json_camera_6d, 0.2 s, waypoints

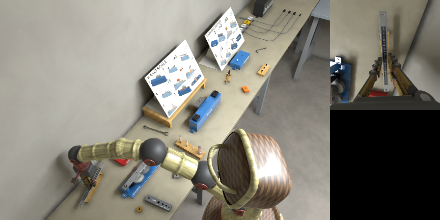R -392 389 1582, 5 66 75, -95 -21 25, 19. Base. Camera 1472, -7 -66 -75
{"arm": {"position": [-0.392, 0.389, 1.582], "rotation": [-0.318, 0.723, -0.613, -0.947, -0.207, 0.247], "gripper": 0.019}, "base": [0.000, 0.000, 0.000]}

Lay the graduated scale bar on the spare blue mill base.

{"arm": {"position": [-0.393, 0.378, 1.571], "rotation": [-0.318, 0.723, -0.613, -0.947, -0.206, 0.248], "gripper": 0.009}, "base": [0.000, 0.000, 0.000]}
